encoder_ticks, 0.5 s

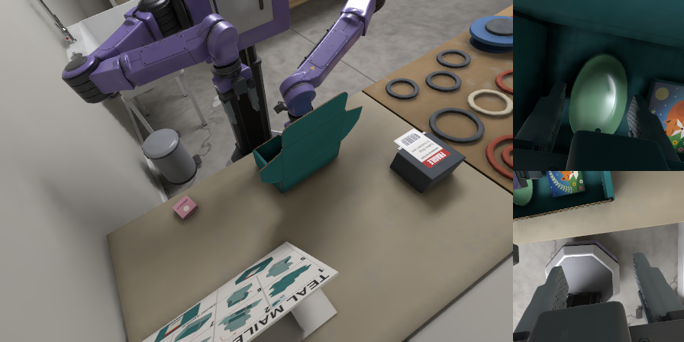R joints 87 57 98 134 -62 -111 105, 398 -153 162, 19 2 -98, 11 -99 0, 69. L joints 89 10 73 82 -75 -85 107, 524 -20 24, 18 3 -98, 12 -99 -1, 65. Torso joints 777. Base. Camera 927 -290 653, -55 13 -83, 44 88 -15
3041,2700,3159,3569,1347,783,3248,69,3060,2163,2876,2985,1192,1086,3263,65,777,0,0,2048

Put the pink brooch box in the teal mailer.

2998,2774,3174,3567,1309,818,3138,74,3074,2169,2895,2996,1211,1058,3273,65,778,0,0,2048
